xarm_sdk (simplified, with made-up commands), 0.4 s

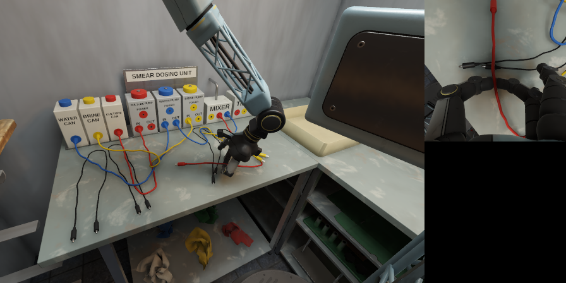R 488 -52 830, 39 16 -91, 61 -79 12, 0, tips 0 -13 158, 30 94 176, 0 9 160, -30 96 176. Camera 119 391 1332, 59 -58 -56, -67 -74 7
arm.set_servo_cartesian([487.6, -51.8, 830.3, 172.6, -23.6, 40.6])
arm.set_gripper_position(0)
arm.move_thumb(0.0, -13.1, 157.7)
arm.move_index(30.3, 94.3, 176.2)
arm.move_middle(0.0, 8.6, 160.2)
arm.move_ring(-30.3, 95.5, 176.2)

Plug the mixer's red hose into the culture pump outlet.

arm.set_servo_cartesian([484.0, -52.5, 819.9, 172.7, -23.7, 41.2])
arm.move_thumb(0.0, -7.1, 154.7)
arm.move_index(30.3, 94.7, 176.0)
arm.move_middle(0.0, -2.5, 154.3)
arm.move_ring(-30.3, 94.6, 176.1)
